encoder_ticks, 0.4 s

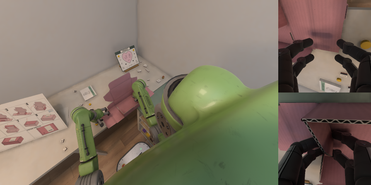R joints 20 -34 60 80 31 -110 -75, 436 -344 25, 24 -16 -96, 2 99 -16, 0, tips 18 4 140, 18 21 146, -18 6 143, -18 -8 144. L joints -23 -15 44 84 51 -116 -27, 469 -21 50, 21 -31 -93, 6 95 -31, 45, tips 18 31 147, 18 -30 146, -18 -30 146, -18 30 146. Torso joints 742. Base. Head -41 54. Camera 84 -47 739, 44 -38 -81, -66 -75 0
2273,1664,2729,2962,2405,798,1199,0,18,4,140,18,21,146,-18,6,143,-18,-8,144,1790,1883,2543,3005,2623,730,1736,45,18,31,147,18,-30,146,-18,-30,146,-18,30,146,742,0,0,2048,1578,2668

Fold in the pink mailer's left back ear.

2271,1662,2718,2965,2392,815,1193,0,18,13,135,18,17,147,-18,-2,139,-18,2,139,1817,2035,2480,2884,2578,813,1650,45,18,31,146,18,-31,146,-18,-30,146,-18,30,146,741,0,0,2048,1578,2668
